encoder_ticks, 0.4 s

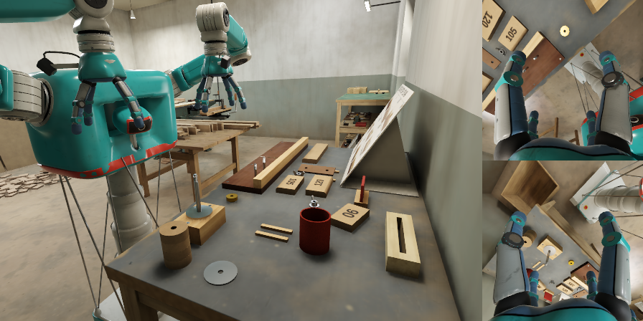R joints 98 79 -64 126 118 -97 -18, 332 -255 250, 0 0 -100, 0 100 0, 126, tips 0 -73 123, 72 0 123, 0 72 123, -72 0 123. L joints 108 33 -69 88 -71 98 -10, 418 24 250, 0 0 -100, 0 -100 0, 126, tips 0 73 123, 73 0 123, 0 -73 123, -73 0 123. Torso joints 418. Base. Camera 794 -614 319, -43 85 -30, 90 43 -5
3164,2948,1325,3481,3396,941,1839,126,0,-73,123,72,0,123,0,72,123,-72,0,123,3271,2420,1262,3046,1240,3163,1934,126,0,73,123,73,0,123,0,-73,123,-73,0,123,418,0,0,2048

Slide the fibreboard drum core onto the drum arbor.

3162,2942,1322,3472,3391,940,1834,126,0,-73,123,72,0,123,0,72,123,-72,0,123,3268,2417,1260,3036,1238,3163,1925,126,0,73,123,73,0,123,0,-73,123,-73,0,123,418,15,0,2050
